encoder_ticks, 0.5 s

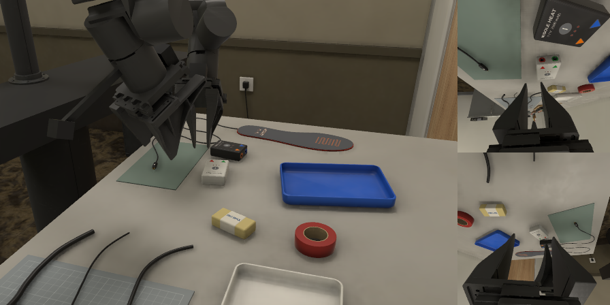R joints 7 27 94 45 64 -61, 471 -206 876, 16 47 -87, -95 32 0, 62. L joints 38 42 89 14 72 -25, 455 -51 818, 24 -58 -78, 93 37 1, 22. Camera 816 -656 1129, -41 81 -43, 89 45 0
2131,2359,3118,2556,2773,1355,62,2479,2530,3059,2206,2870,1767,22

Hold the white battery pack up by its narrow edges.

2159,2486,2986,2624,2667,1183,62,2522,2428,3256,2064,2890,1828,22
